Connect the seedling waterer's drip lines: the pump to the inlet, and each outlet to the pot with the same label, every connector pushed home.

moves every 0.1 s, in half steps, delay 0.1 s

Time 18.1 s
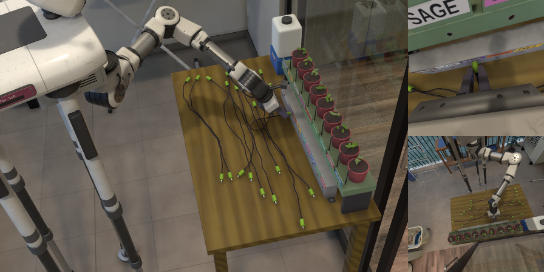C545 R550821593556582509517500401012e447736629

R496500501e498494501
hold
hold
hold
R500500500500500500500
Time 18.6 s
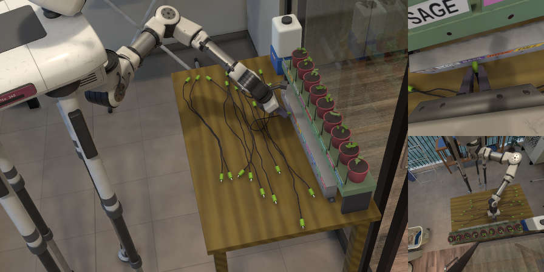C545 R550821593557582510517500401012e447735629

hold
hold
hold
R498500501500500500516
hold
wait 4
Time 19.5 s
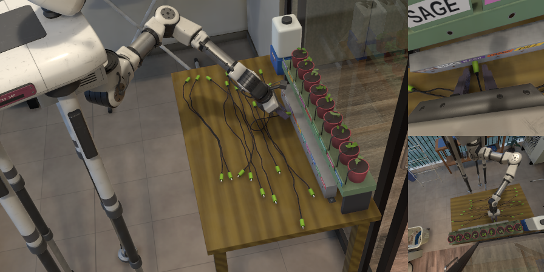C545 R550821593557582510517500401028e447735629

hold
R491490497
R480478494
R472468490500512500500
R470464484500524500500
R472464475500534500500e473450506
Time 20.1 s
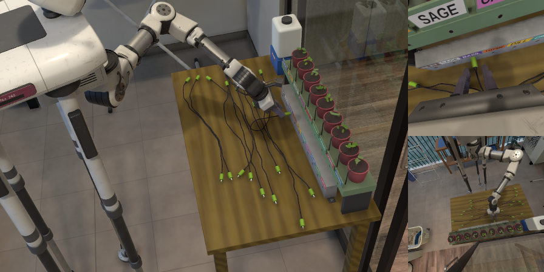C545 R545816591557582507511500401028e444732631

R474464467500536500500
R476468460500538500500
R480476451499538503500
R484482446499538503500
R487486444500538500500
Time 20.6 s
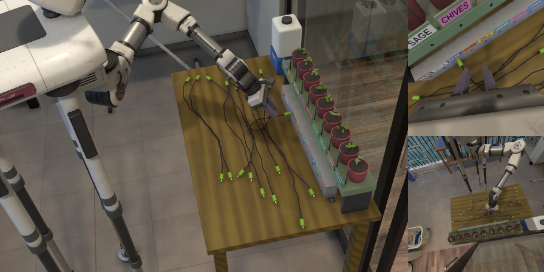C545 R539808581556582488478500402028e438720631

R491492443499538498500e512484490
R495496441498538501500e520490487
R496500440498538501500e521504491
R496502440500538500500e519522497
R498502442500538500500e521534498
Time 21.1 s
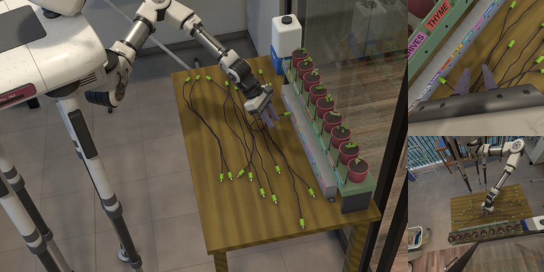C545 R537807565548582469446500416028e442717628

R498504442500540500500e524540496
R499508441500540500500
R499512443500538500500
R499516443500538500500
R497520445500538500500
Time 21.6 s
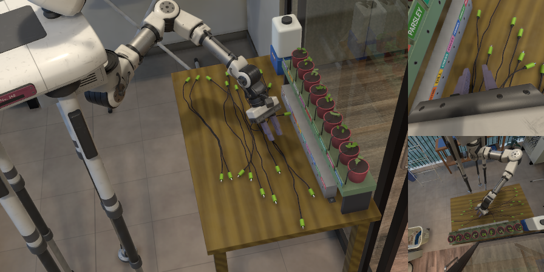C545 R537809550534582454420500439028e448728627

R498524446499538498500
R499528451499538498500e534550482
R499532458500534500500
R499532465500530500500
R500528474500524500500
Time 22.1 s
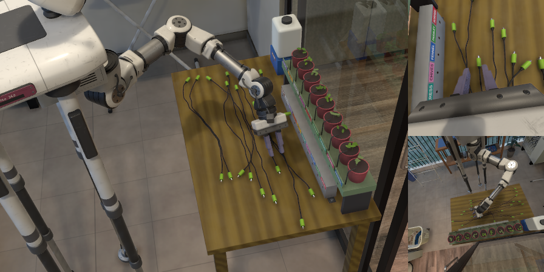C545 R537816537518582445405500469028e457742623

R499520484500516500500
R499510491500508500500
hold
hold
R502504499
R502512496
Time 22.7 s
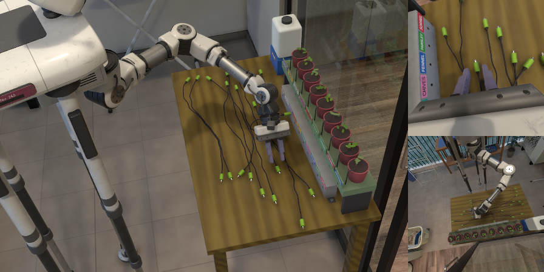C545 R537820534512582444402500479028e461748620

R503520493500498500500
R503526493500496500500e509504492
R503524493e507504493
R501518497
R500514500
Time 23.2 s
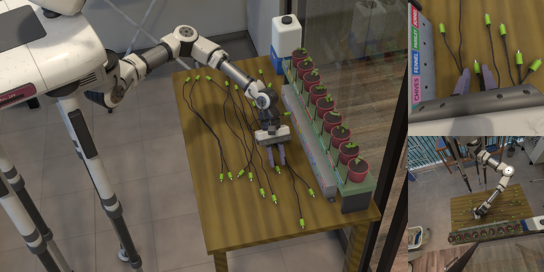C545 R537825532513582444403500477028e462750618

R501512502
hold
hold
R500500500502500499472
hold
